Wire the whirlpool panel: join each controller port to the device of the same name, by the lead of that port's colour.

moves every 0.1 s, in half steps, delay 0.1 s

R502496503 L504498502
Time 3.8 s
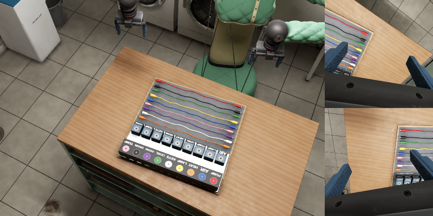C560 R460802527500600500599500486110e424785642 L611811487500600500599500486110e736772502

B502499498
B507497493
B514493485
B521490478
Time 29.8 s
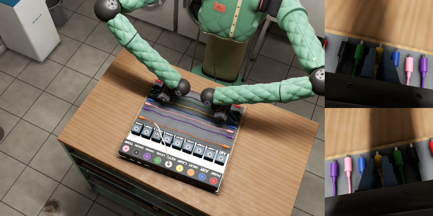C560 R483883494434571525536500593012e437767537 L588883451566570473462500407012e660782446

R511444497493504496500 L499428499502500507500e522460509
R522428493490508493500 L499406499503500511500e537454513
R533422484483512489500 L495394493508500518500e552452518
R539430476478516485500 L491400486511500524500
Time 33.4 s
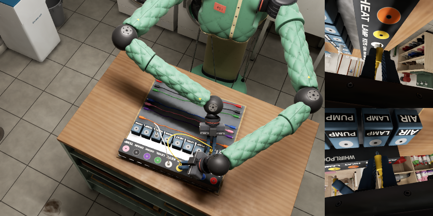C560 R550865403497570429600500496012e455789516 L514862386434571526463500407012e655815445

R499496501 L500496503
hold
hold
hold
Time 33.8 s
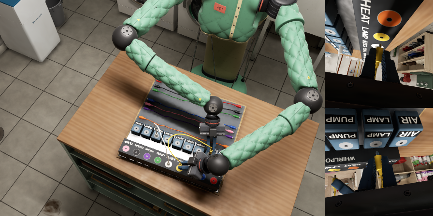C560 R550865403497570429600500496012e455789516 L514862386434571526463500407012e655815445

R497496503
L497496503
hold
L499496504
hold
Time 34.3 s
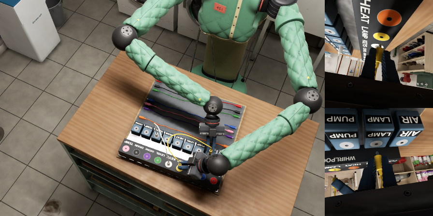C560 R550865403497570429600500496012e455789516 L514862386434571526463500407012e655815445

hold
R499504504 L499504504
R499512504 L499512504
R499518504 L499516504
R500518503 L499514501
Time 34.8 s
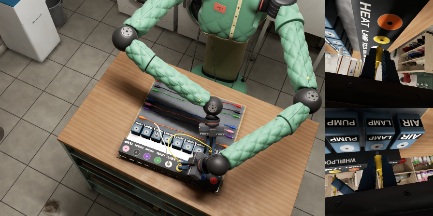C560 R550867403497570429600500496012e455790516 L514864386434571526463500407012e655816445

R500518503 L499516501
R500518503 L499518504
R499522504e511518491 L499522504
R497526503e511520491 L499528504501500499500
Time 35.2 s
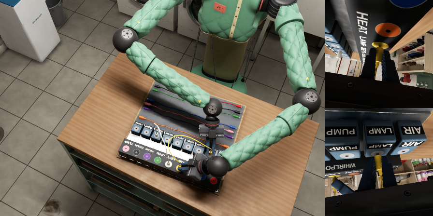C560 R550870404497569428600500496012e455793515 L514867386434570526463499407012e654819445

R499524501 L499528504
hold
R497516503
hold
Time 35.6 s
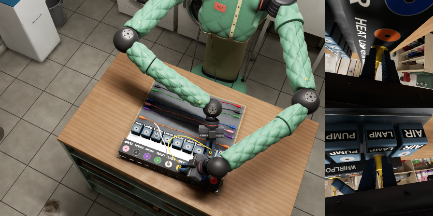C560 R550871403497569428600500496012e456794515 L514868386433569526463500407012e654820445

L499516504
R497508503 L499508504
R499500504506500500515 L499500504498500496515e479494497
R499498504 L499498504
hold
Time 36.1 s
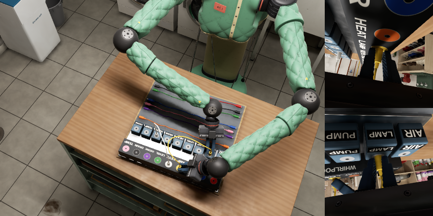C560 R550871403497570429600500496022e455794515 L514869386434570527463500407026e654820445

hold
R499488507 L503488506
R499480518 L513478501
R497468533 L527464495
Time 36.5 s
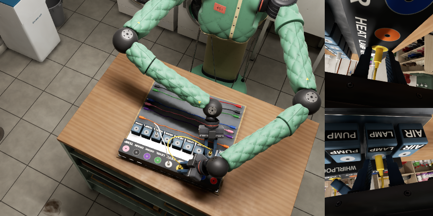C560 R550871404497571429600500496027e455793515 L514868386434571526463500407027e655818445

R489456550e477478519 L541444491
R480446563503498503500e469464528 L551424492498500496500
R462446571510492507500e462452538 L554416501495500487500
R448454571519484512500e458446546 L556418510492500479500
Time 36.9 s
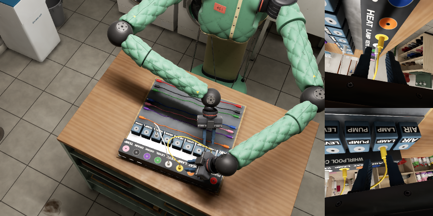C560 R548862414497572430600502497027e450787520 L523856384436572526463500407027e661813445

R439464561526480516500e462446544 L550432516490500475500
R440476551528478517500e477450533 L546446518489502471500
R445484542529478519500e484460526 L542460522489502471500
R448488539529478519500e488470522 L541464524489500471500
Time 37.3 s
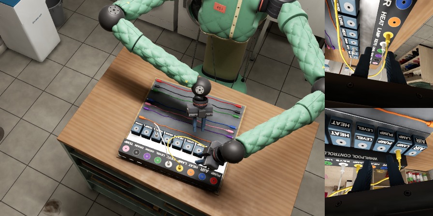C560 R536855426497582443598512513027e441774530 L534843387450584520463500407027e668798446

R445488539528480517500e491474519 L542468528489500471500
R442488539528480517500 L541472535489500471500
R439490539529478519500 L541476541489500471500
R439494536528480517500 L540482539489500471500e492462503
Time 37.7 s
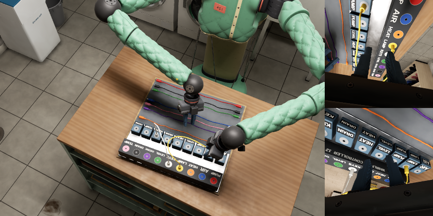C560 R524853434494591460593520531027e438766536 L543837393468594513463500407027e672786447

R439494534528480517500 L541488541487502469500e489460503
R442496533528478517500 L540494542489502471500e489464503
R441498535529478519500 L540502542489500471500
R439500534529480519500 L538508541489500471500
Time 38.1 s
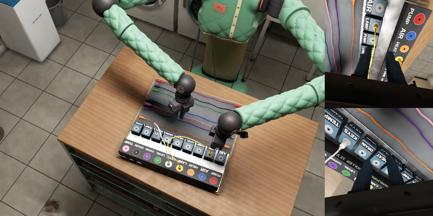C560 R512853441487596477584523550027e436762541 L551836401489599504463500407027e674777449

R439500531528480517500e503498497 L536516541489500471500
R439502531526478519500e505498494 L533522541489500471500
R439504531526478519500e508498491 L531526540489500471500
R442508531528478517500e508506488 L528532537489500471500
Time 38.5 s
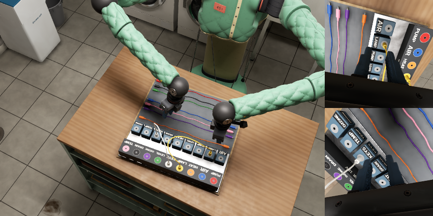C560 R498854448475597496570521568027e435759543 L560841410512599495463500407027e674770450

R443510529528480517500e511506485 L524536533489500471500
R445514528526480519500e513506482 L521540530489500471500
R447516525526478519500e515508478 L519542526489500471500
R449518523526478519500e516510477 L518548522489500471500
